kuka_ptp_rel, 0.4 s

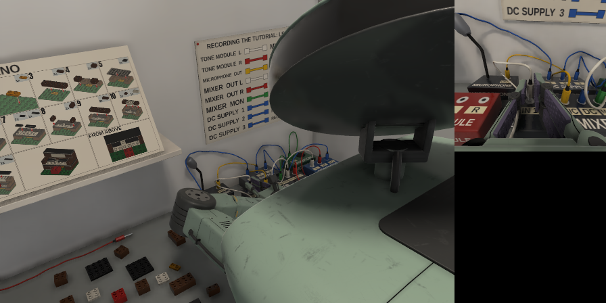R joints -14 97 113 113 -4 -96 64, 815 -277 82, 100 0 -8, 0 -100 2, 13. Torso joints 582. Base. Camera -19 294 706, 78 -45 -43, -53 -84 -8

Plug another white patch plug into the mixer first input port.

PTP_REL {A1 0.16, A2 -0.75, A3 0.34, A4 -0.57, A5 0.01, A6 0.40, A7 -0.14}
GRIP(7.2)
